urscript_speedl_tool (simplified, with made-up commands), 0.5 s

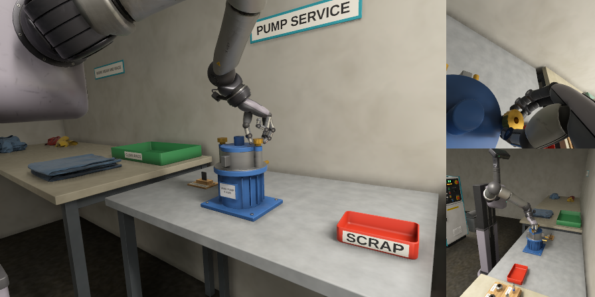R 90 91 712, 0 100 -1, 97 1 24, 21, tips 13 21 105, 21 55 106, 4 55 105, -9 36 46. Base. Camera 292, -1 15 99, 100 5 0

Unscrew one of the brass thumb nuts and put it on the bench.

speedl(in_tool([0.001, 0.000, 0.000, -0.01, 0.00, -0.98]), a=5)
rq_move(234)
set_thumb([0.000, 0.000, 0.000])
set_index([0.000, 0.000, 0.000])
set_middle([0.000, 0.000, 0.000])
set_ring([0.000, 0.000, 0.000])
set_base([0.000, 0.000, 0.000])
